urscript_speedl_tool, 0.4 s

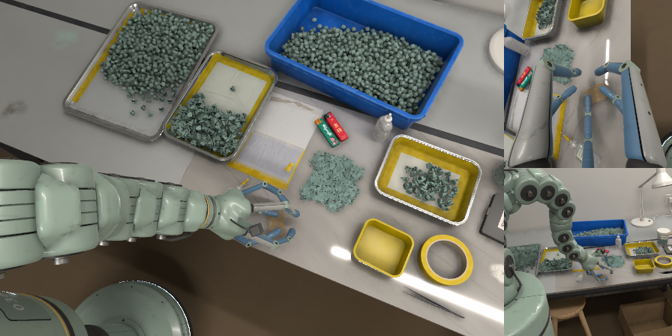R 6 779 196, 67 73 11, -72 68 -12, 50, tips 0 -31 191, 30 -10 191, 18 25 192, -18 25 192, -29 -10 192. Camera 808, -8 92 38, 100 8 0

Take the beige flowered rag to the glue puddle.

speedl(in_tool([-0.003, 0.005, -0.003, 0.00, 0.00, 0.00]), a=5)
rq_move(179)
set_thumb([0.000, 0.000, 0.000])
set_index([0.000, 0.000, 0.000])
set_middle([0.000, 0.000, 0.000])
set_ring([0.000, 0.000, 0.000])
set_little([0.000, 0.000, 0.000])
